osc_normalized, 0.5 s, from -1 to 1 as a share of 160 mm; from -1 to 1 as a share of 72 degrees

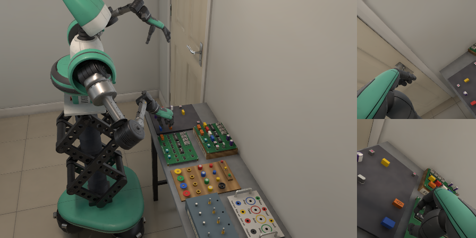R 369 -121 54, 6 0 -100, 100 -1 6, 12, tips 14 28 125, 15 66 125, 6 43 72, -10 41 63, -22 39 56. L 399 201 390, 0 0 -100, -100 0 0, 96, tips 15 12 123, 21 -106 124, 4 -106 125, -13 -107 122, -28 -104 102. Base. Camera 30 -1479 1119, 23 77 -59, 96 -27 2

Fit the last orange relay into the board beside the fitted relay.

[0.174, 0.220, -0.091, 0.006, 0.000, 0.000, 0.76, 0.000, 0.000, 0.000, 0.000, 0.000, 0.000, 0.002, -0.001, 0.008, 0.000, -0.003, 0.008, 0.001, -0.002, 0.016, 0.000, 0.000, 0.000, 0.000, 0.000, 0.000, -1.00, 0.000, 0.000, 0.000, 0.000, 0.000, 0.000, 0.000, 0.000, 0.000, 0.000, 0.000, 0.000, 0.000, 0.000, 0.000, 0.000, 0.000, 0.000]
